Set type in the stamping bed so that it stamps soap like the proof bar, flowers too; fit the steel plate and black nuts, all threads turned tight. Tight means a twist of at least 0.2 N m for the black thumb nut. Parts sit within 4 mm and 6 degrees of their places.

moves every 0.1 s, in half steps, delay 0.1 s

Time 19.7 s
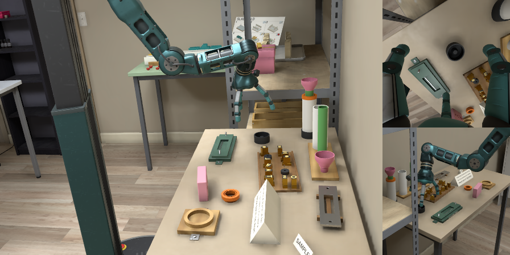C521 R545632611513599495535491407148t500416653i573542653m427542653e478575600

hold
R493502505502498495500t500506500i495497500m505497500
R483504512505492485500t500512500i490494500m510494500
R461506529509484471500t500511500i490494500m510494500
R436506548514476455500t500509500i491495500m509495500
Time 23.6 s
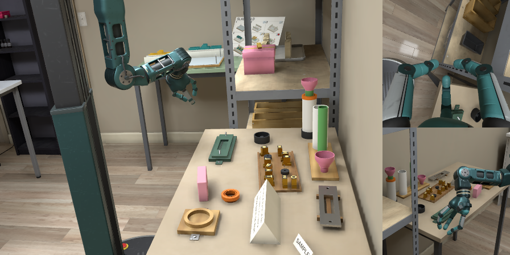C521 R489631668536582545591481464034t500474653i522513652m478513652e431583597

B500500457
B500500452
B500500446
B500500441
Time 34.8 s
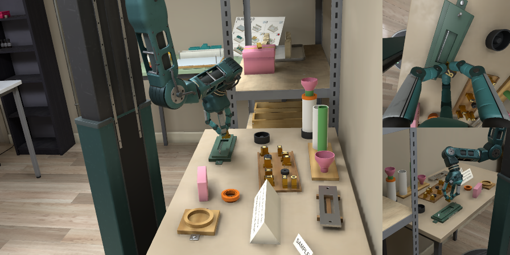C521 R515641588509599508595494469009t500492651i513508652m487507652e477582529

R487516509488488507500i487495494m513496494
R495508502i487495494m513496494
Ri487496494m513496494
Ri487496494m513496494
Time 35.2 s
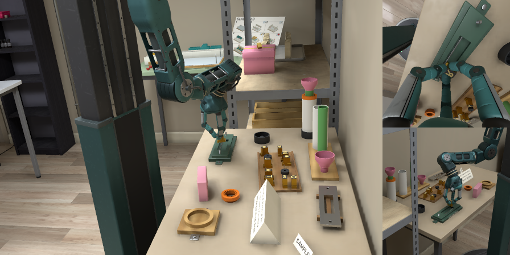C521 R511644589503600499597496478009t500492651i513508653m487507652e483581537

Ri487496493m513496493
R502500501i487496493m513496493
R503508499502500501500i487496494m513496494
R504516500501498503500i487496494m513496494
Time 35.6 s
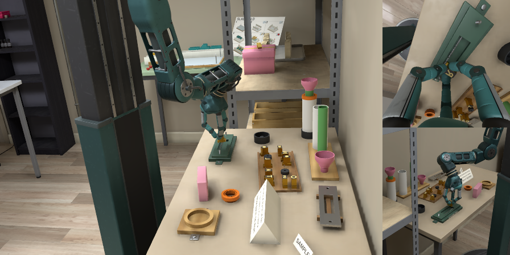C521 R512644590503600499597497478009t500492651i513508652m487507652e483581537

R503520499i487496494m513496494
R503518499i487496494m513496494
R500512500i487496494m513496494
R497508501502500501500i487496493m514496493
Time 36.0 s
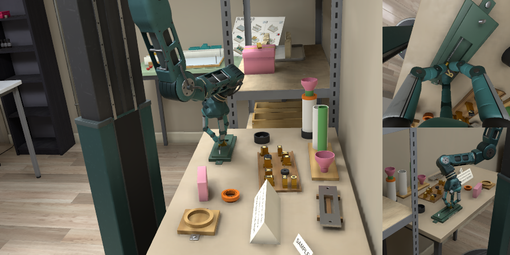C521 R512648589502600500598498479009t500492651i513508652m487507652e484580538

R497506501503500504500i487496493m514496493
R500504500503500508500i487496493m513496493
R504504500503500512500i487496494m513496494
R507506499503500517500t500503498i487496494m513496494
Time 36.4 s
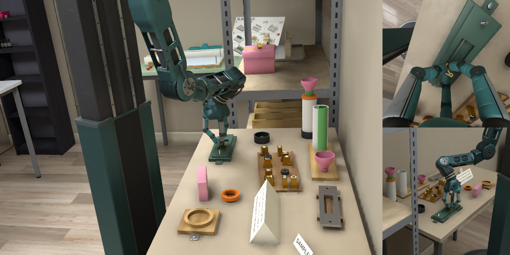C521 R512650590498600501598502479009t500492651i513508652m487507652e485580538

R508508497503500517500i487496494m513496494
R507506499503500512500i487496494m513496494
Ri487496494m513496494
Ri487496494m513496494
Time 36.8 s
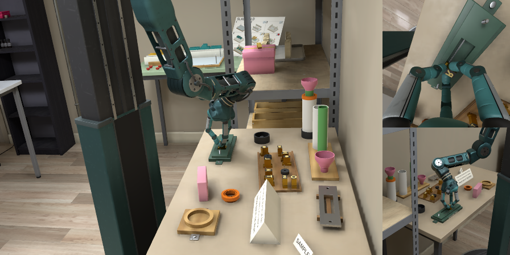C521 R513651589487599504597514479009t500492651i513508652m487507652e490578541

R500500500500500500500i487496494m513496494
Ri487496494m513496494
Rt500502499i490497495m510497495
Rt500501500i497499499m504499499
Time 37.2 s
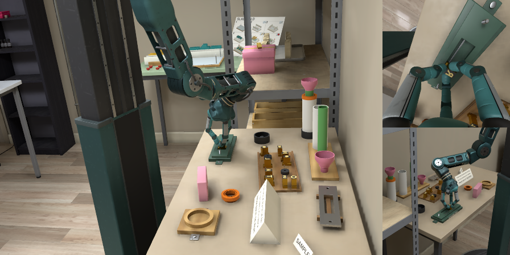C521 R513651589487599504597514479009t500492651i513508652m487507652e490578541

Rt500499500i501500500m499500500
Rt500499500i501501500m499501500
R500498500t500498500i501501500m498501500
R500490500t500497500i502501500m498501500
R501482498503500499500t500498500
R509472491509504491500t500490501i506504500m494503500
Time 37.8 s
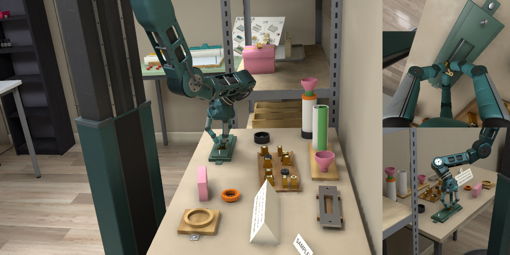C521 R513649589487599504597514479015t500489651i516509652m484509653e490578541

R519464483517508479500t500488501i507504500m493504500
R536464466528512465500t500489501i505503500m495503500
R553470448537518451500i502501500
R567478432536524442500
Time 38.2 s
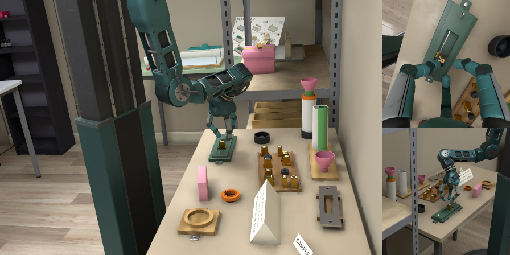C521 R520642584508598521596498473032t500477653i522513652m479512653e481582532

R578484424530530441500t500499500
R588492422517532459500
R597498422501532483500
R605504428483532512500
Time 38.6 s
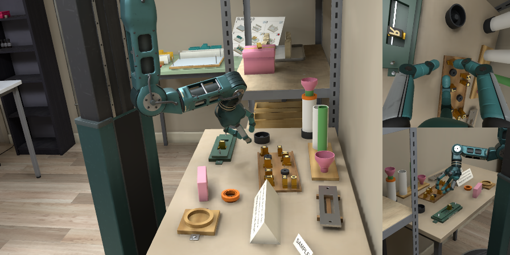C521 R538639568545584531583474450033t500475653i522513652m478512653e464582521

R603508436469532536500
R587510446464528547500
R571514454465526550500
R552516460467522546500
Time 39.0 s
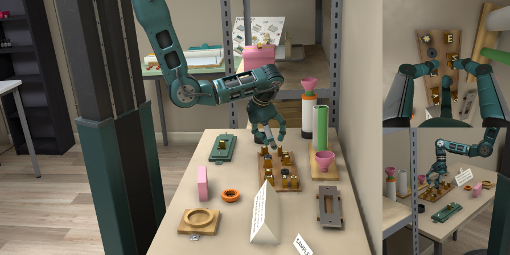C521 R558641554525597503576483438033t500475653i522513652m478513653e488581527

R537518469470518539500
R525520476477516531500
R513518486484510519500
R503512493491504509500
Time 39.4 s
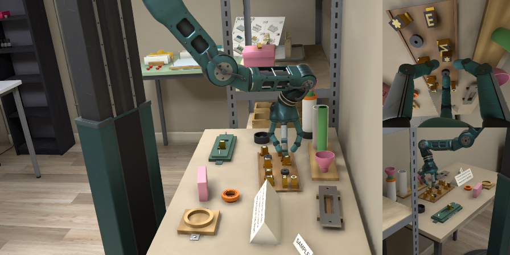C521 R565645547497598482571490430033t500475653i522513652m478513653e516569532

R499506497
R498502499
hold
hold
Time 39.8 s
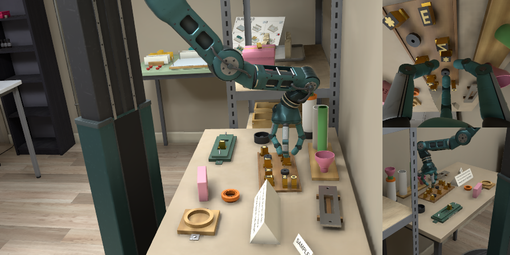C521 R565646546494598479571489430033t500475653i522513652m478513653e520566533

R500510500
R500520500
R500524500
R500522500t500503500i498499500m503498500
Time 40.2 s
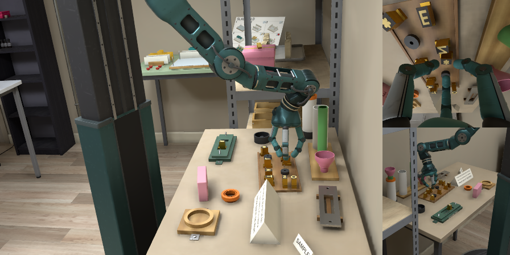C521 R565649546494598480571489430033t500475653i522513652m478513653e521565533

R500514500t500505500i496498500m505497500
Rt500505500
Rt500505500i496498500m505497500
R500500500t500501500i496497500m505497500
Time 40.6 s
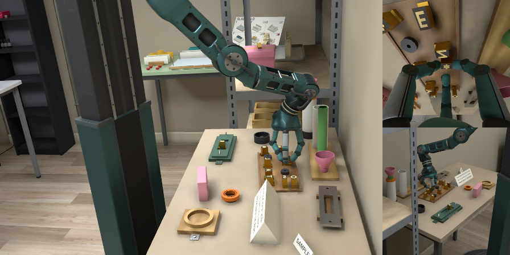C521 R565652546494598480571489430025t500480653i519511653m483510653e523564534

Ri500500499m505497500
Ri500500499m505497499
Rt500500499m505497499
Rm505497500
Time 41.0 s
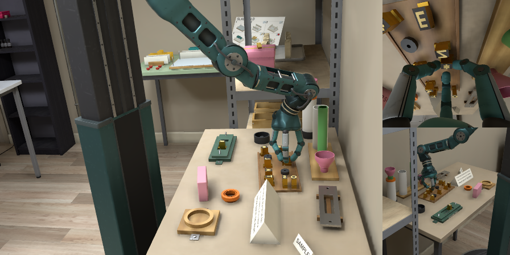C521 R565652546495598480571489430021t500480653i519511652m488507652e523564534

hold
Rm504498500
Rm505497500
Rt500503499i496498499m503498498
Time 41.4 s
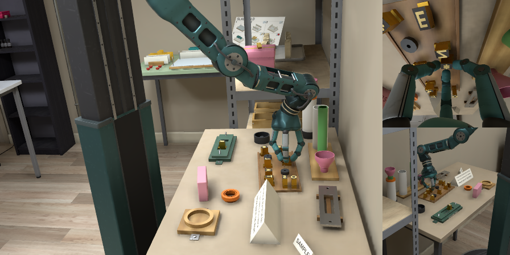C521 R565652546494598480571489430018t500479652i519511652m493504653e523564534

Rt500506498i492495497m506496496
Rt500509496i489494495m508495493
hold
Rt500509496i490494495m505497496
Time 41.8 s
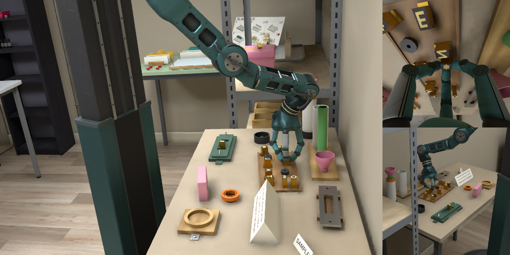C521 R565652546494598480571489430011t500481652i517510652m498501649e523564534

Rt500507498i492495497m503498499
R500500500t500506498i493496497m501499500
R500498500
R500490500
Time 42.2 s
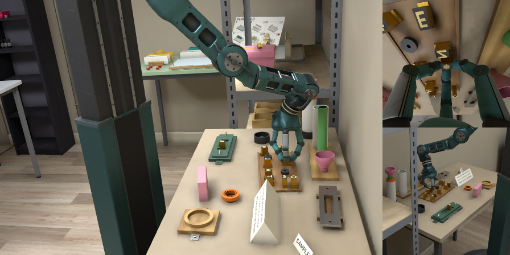C521 R565652546495598480571489430011t500481652i518510652m498501650e523564534

R500478500
R499462502501500498500
R496450505505500494500
R489450510512498484500t500507497i492495496m503498498
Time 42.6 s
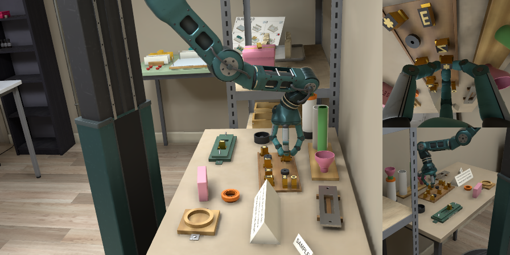C521 R565646547496598481570489430011t500481652i518510652m498501650e520566533

R482458516519496474500t500508497i490494495m505497497
R467466522525494465500i490493495
R456474528530494459500t500509496i490493495
R443480533533492454500i490493495
